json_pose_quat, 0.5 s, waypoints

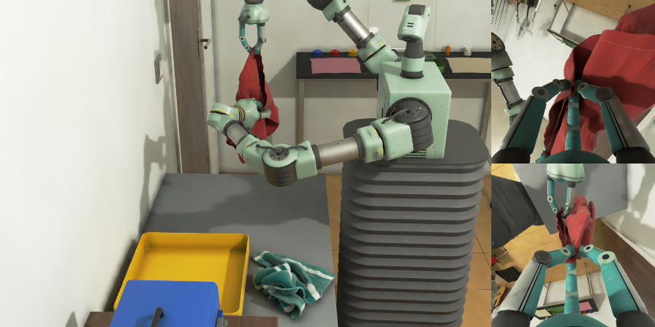R 498 -141 1309, 0 0 -100, 66 -75 0, 4, tips 0 -4 146, 6 9 147, -14 4 146. L 474 -104 1113, -44 -86 -26, 55 -3 -84, 3, tips 0 8 148, 10 -7 149, -7 -3 148. Base. Camera 326 1822 1891, 10 -89 -45, -100 -9 -2
{"right": {"position": [0.498, -0.141, 1.309], "rotation": [0.000, 0.935, 0.355, -0.002], "gripper": 0.004, "thumb": [0.000, -0.004, 0.146], "index": [0.006, 0.009, 0.147], "middle": [-0.014, 0.004, 0.146]}, "left": {"position": [0.474, -0.104, 1.113], "rotation": [0.015, 0.380, 0.696, -0.609], "gripper": 0.003, "thumb": [0.000, 0.008, 0.148], "index": [0.010, -0.007, 0.149], "middle": [-0.007, -0.003, 0.148]}, "base": [0.000, 0.000, 0.000]}

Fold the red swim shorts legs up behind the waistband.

{"right": {"position": [0.497, -0.141, 1.309], "rotation": [0.001, 0.935, 0.356, -0.002], "gripper": 0.036, "thumb": [0.000, 0.023, 0.125], "index": [-0.027, -0.015, 0.114], "middle": [0.021, -0.012, 0.117]}, "left": {"gripper": 0.043, "thumb": [0.000, -0.024, 0.125], "index": [-0.028, 0.017, 0.112], "middle": [0.030, 0.017, 0.112]}}
